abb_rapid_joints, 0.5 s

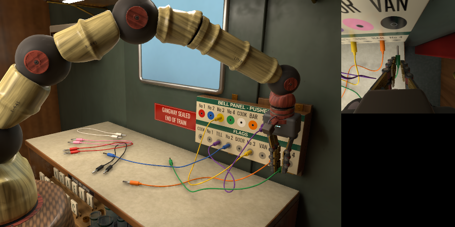R joints 16 37 19 61 9 55 -41, 793 -186 125, 19 7 -98, 34 -94 0, 14. Torso joints 190. Base. Camera 156 -710 486, 43 87 -25, 90 -44 1
MoveAbsJ [16.3,36.6,18.6,60.5,8.9,54.6,-40.5], vmax, fine, tool0;
g_MoveTo 13.8;
Set_torso [189.8];
Set_base [0.0,0.0,0.0];

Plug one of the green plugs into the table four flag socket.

MoveAbsJ [16.0,37.3,18.5,59.9,8.8,54.4,-40.1], vmax, fine, tool0;
g_MoveTo 0.2;
Set_base [0.2,0.1,0.0];
